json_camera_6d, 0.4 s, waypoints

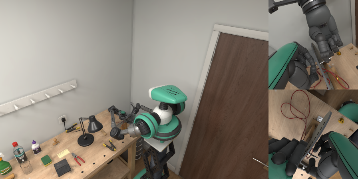R -96 347 1811, -78 57 -27, 23 66 72, 7, tips 17 31 107, 18 63 108, 7 44 74, -10 40 66, -21 39 59. L -116 329 1842, 14 88 46, -71 41 -57, 0, tips 17 -38 106, 19 -51 108, 7 -45 63, -10 -43 56, -22 -41 51. Base. Camera 1406, 3 -85 -52
{"right": {"position": [-0.096, 0.347, 1.811], "rotation": [-0.586, -0.498, 0.639, 0.227, 0.656, 0.720], "gripper": 0.007, "thumb": [0.017, 0.031, 0.107], "index": [0.018, 0.063, 0.108], "middle": [0.007, 0.044, 0.074], "ring": [-0.010, 0.040, 0.066], "little": [-0.021, 0.039, 0.059]}, "left": {"position": [-0.116, 0.329, 1.842], "rotation": [0.687, 0.246, -0.684, -0.712, 0.414, -0.567], "gripper": 0.000, "thumb": [0.017, -0.038, 0.106], "index": [0.019, -0.051, 0.108], "middle": [0.007, -0.045, 0.063], "ring": [-0.010, -0.043, 0.056], "little": [-0.022, -0.041, 0.051]}, "base": [0.000, 0.000, 0.000]}

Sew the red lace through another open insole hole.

{"right": {"position": [-0.096, 0.347, 1.811], "rotation": [-0.586, -0.498, 0.639, 0.227, 0.656, 0.719], "gripper": 0.000, "thumb": [0.017, 0.036, 0.106], "index": [0.018, 0.055, 0.108], "middle": [0.007, 0.044, 0.073], "ring": [-0.010, 0.040, 0.065], "little": [-0.021, 0.039, 0.060]}, "left": {"position": [-0.116, 0.329, 1.842], "rotation": [0.687, 0.246, -0.684, -0.713, 0.414, -0.567], "gripper": 0.000, "thumb": [0.020, -0.052, 0.099], "index": [0.023, -0.035, 0.093], "middle": [0.007, -0.045, 0.063], "ring": [-0.010, -0.043, 0.055], "little": [-0.021, -0.041, 0.051]}, "base": [0.000, 0.000, 0.000]}
